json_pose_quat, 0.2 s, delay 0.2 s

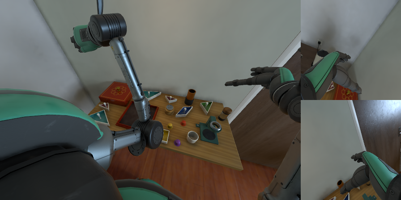R 521 -55 364, 56 67 -48, 81 -55 18, 96, tips 15 -12 123, 21 106 124, 4 106 125, -13 107 122, -28 104 102. L 358 488 457, 69 59 -41, 63 -78 -6, 96, tips 15 12 123, 21 -106 124, 4 -106 125, -13 -107 122, -28 -104 102. Base. Head 33 41. Camera 89 46 553, 61 41 -68, 54 -84 -2
{"right": {"position": [0.521, -0.055, 0.364], "rotation": [0.167, -0.737, -0.442, -0.483], "gripper": 0.096, "thumb": [0.015, -0.012, 0.123], "index": [0.021, 0.106, 0.124], "middle": [0.004, 0.106, 0.125], "ring": [-0.013, 0.107, 0.122], "little": [-0.028, 0.104, 0.102]}, "left": {"position": [0.358, 0.488, 0.457], "rotation": [0.204, -0.797, -0.265, -0.503], "gripper": 0.096, "thumb": [0.015, 0.012, 0.123], "index": [0.021, -0.106, 0.124], "middle": [0.004, -0.106, 0.125], "ring": [-0.013, -0.107, 0.122], "little": [-0.028, -0.104, 0.102]}, "base": [0.000, 0.000, 0.000], "head": [0.572, 0.720]}

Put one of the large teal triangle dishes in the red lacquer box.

{"right": {"position": [0.520, -0.055, 0.365]}, "left": {"position": [0.357, 0.487, 0.458], "rotation": [0.204, -0.797, -0.266, -0.503]}, "base": [0.009, 0.020, 0.091]}
